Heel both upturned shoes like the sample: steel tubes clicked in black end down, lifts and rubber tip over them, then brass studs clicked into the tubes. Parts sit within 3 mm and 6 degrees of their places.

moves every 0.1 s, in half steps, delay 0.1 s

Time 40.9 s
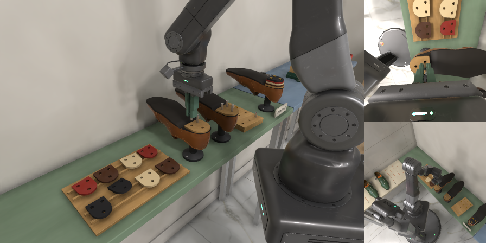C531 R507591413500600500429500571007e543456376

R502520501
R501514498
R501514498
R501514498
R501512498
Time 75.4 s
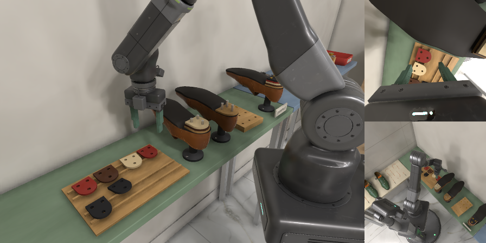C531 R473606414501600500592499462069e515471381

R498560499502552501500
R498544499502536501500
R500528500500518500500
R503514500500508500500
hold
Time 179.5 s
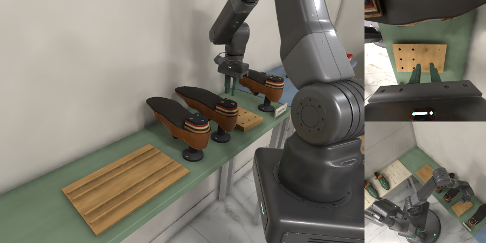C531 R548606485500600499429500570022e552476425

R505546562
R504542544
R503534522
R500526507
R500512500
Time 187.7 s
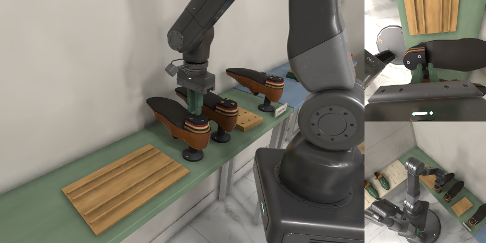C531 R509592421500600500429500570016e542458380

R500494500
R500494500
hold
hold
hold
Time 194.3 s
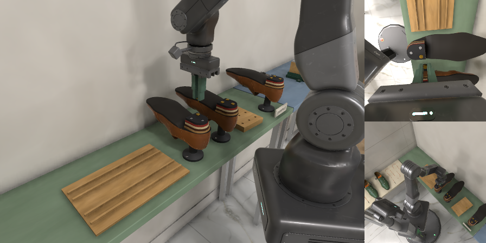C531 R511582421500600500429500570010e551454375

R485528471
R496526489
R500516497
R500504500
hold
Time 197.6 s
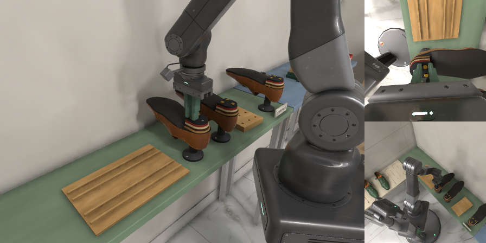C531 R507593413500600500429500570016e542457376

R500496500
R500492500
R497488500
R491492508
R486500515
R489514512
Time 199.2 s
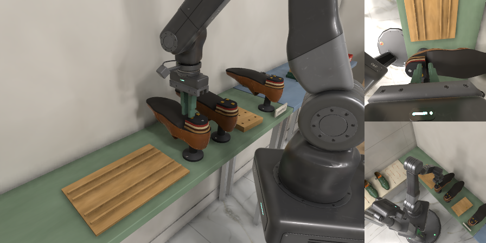C531 R504592416500600500429500570016e542458377

hold
R502488504500500500506
R507478510
R521476526
R534482544
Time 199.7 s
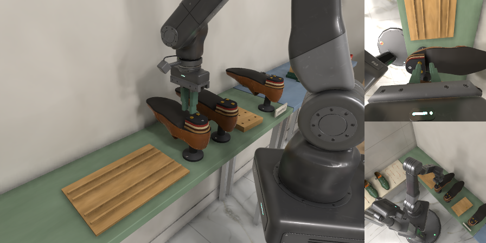C531 R505588418500600500429500570022e544457377

R545486562
R554490574
R559496581
R561502585
R563508586
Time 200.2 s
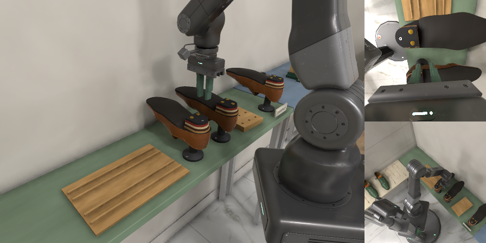C531 R519586437500600499429500570022e549457384

R561510585
R562514583
R562516583
R560522583
R558526582
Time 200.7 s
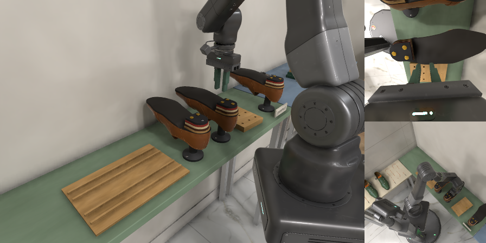C531 R535589460500600499429500570022e551461399

R559532581
R559536578
R554546574
R551554569
R542562557
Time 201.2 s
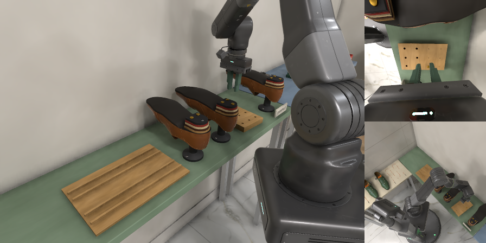C531 R551600482500600499429500570022e554471419

R533566543
R519562527
R511554516
R505542504
R501528498
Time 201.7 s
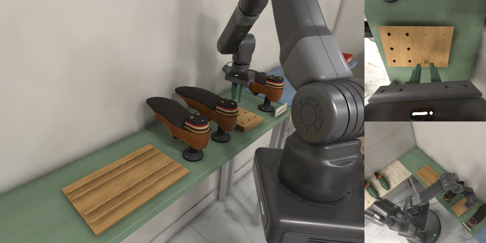C531 R557617492500600499429500570022e555484435

R500514497
hold
hold
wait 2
R501508498
R501518498
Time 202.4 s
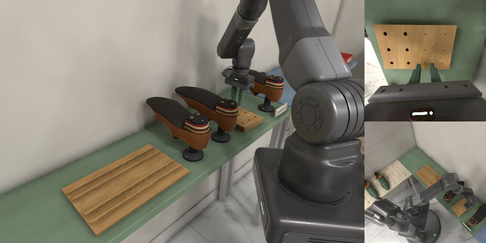C531 R557620491500600500429500570022e555486437

R500520500
R498514499
hold
hold
hold
R501500498
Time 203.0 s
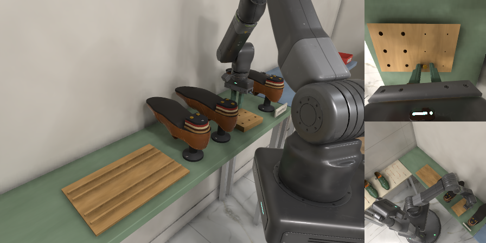C531 R557624491500600500429500570022e554489439

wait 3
R501500498502500501478
hold
R500498497500500500500
R500498497
hold
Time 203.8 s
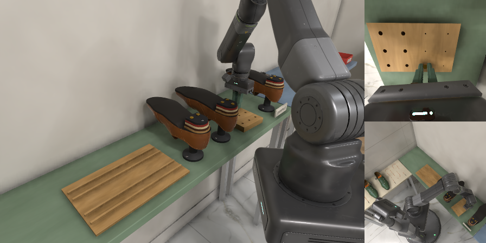C531 R557624491500600500429500570010e554489439

hold
R501492498
R501478498
R499460494
R496442492
R490428480
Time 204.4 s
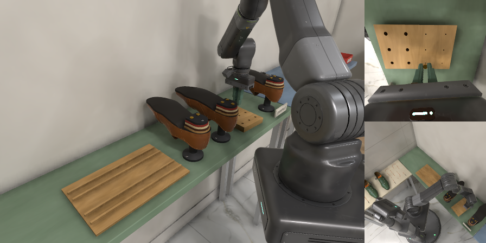C531 R557618491500600500429500570010e555486436

R482416464
R473416447
R465424433
R460436424
R456444416
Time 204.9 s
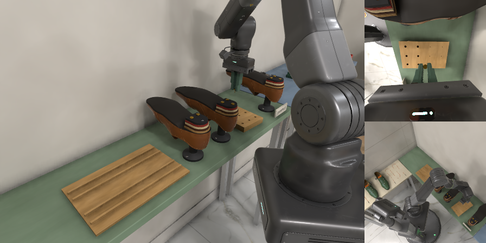C531 R551597478500600501429499570010e555470419

R452454411
R452462408
R450468407
R450472404
R450478404
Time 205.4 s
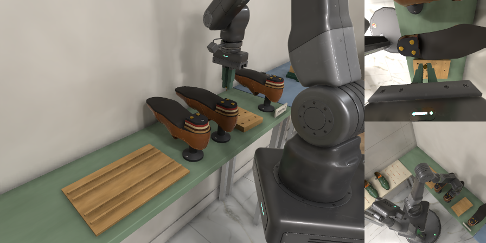C531 R538586454500600501429500570010e554459396

R448484403
R448488403
R448492403
R449498406
R451504410
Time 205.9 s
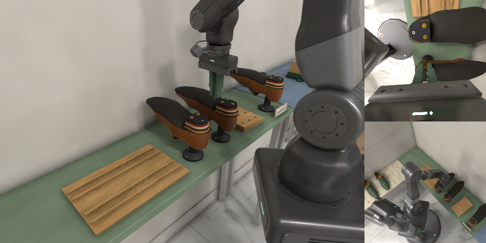C531 R524582427500600501429500570010e556454378

R458510420
R466516436
R476522456
R487526480
R496520495
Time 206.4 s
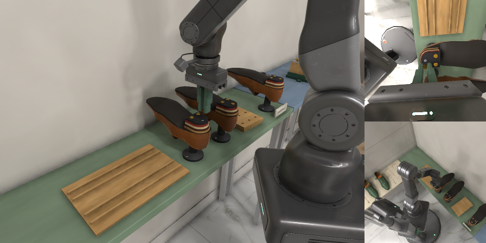C531 R515586410500600500429500570010e554453371

R500510500
R501502498
hold
hold
hold
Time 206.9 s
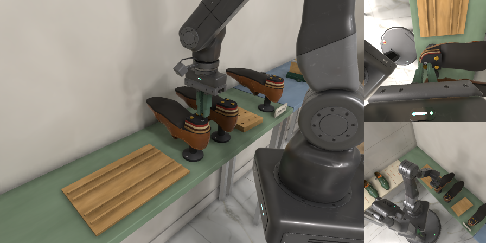C531 R515588410500600500429500570010e552454372

hold
R499498502
hold
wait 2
R501506498
R501510498
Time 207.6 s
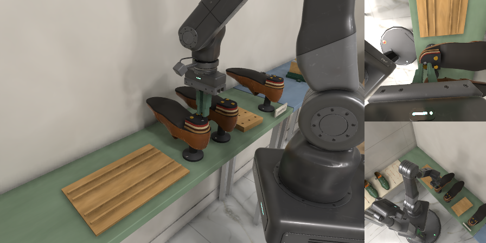C531 R515588410500600500429500570010e552454372

R501510498
R501510498
R500514500
R500518500
R500512500
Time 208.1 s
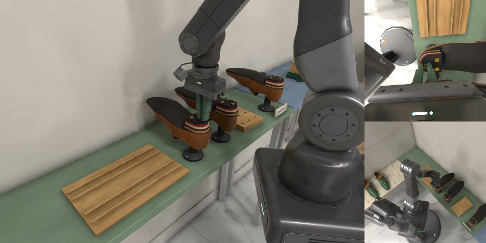C531 R515592410500600500429500570010e548455374

hold
hold
hold
R501500498500500500510
R501500498500500500506
hold
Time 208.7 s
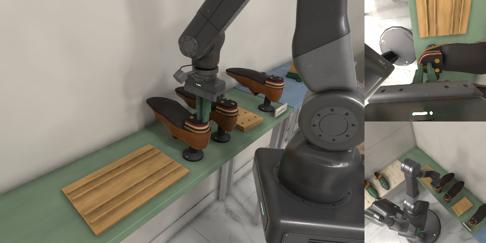C531 R515593410500600500429500570010e547455375

hold
hold
hold
hold
R500492500
R501486498
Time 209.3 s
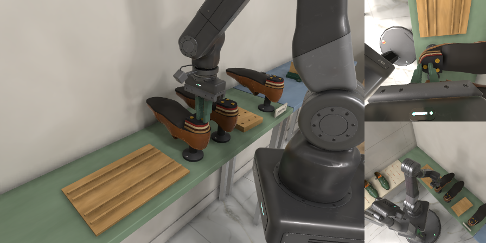C531 R515593410500600500429500570016e547455374

R508488489
R515498481
R514512485
R505522494
R501524498
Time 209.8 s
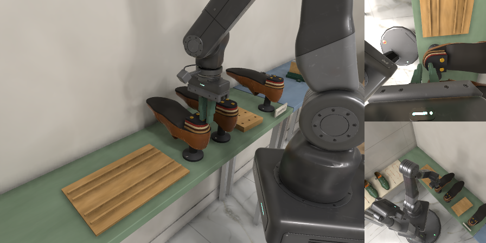C531 R517592408499600500429499570016e550454373

R501528498
R501528498
R501526498
R501512498
R501496498
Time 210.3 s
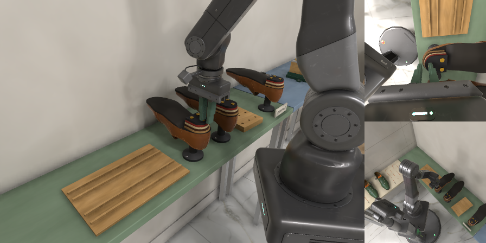C531 R517592408498600501429498570017e549454373

R501494498
R501494498
hold
hold
R500488500500500500524
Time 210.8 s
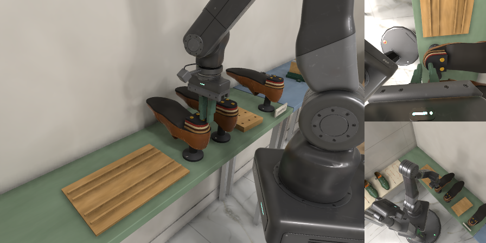C531 R517591408500600500429500570016e551454372

R500476500
R501460498
R501448498
R501436498
R501432498
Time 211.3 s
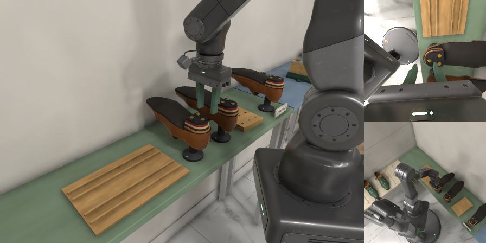C531 R517582408500600500429500570040e559452368

R502438497
R501448496
R500462497
R500476500
R500488500
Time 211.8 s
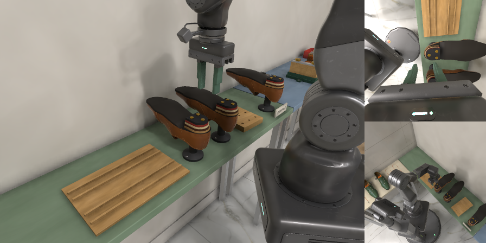C531 R518567407499600500429499570040e572450361

hold
hold
hold
hold
hold
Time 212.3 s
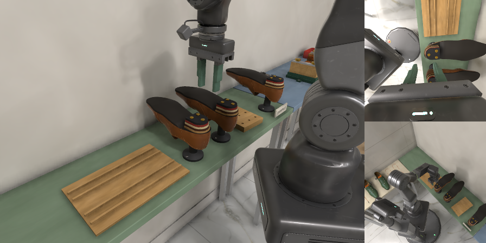C531 R518566407500600500429500570040e573450360

hold
hold
hold
hold
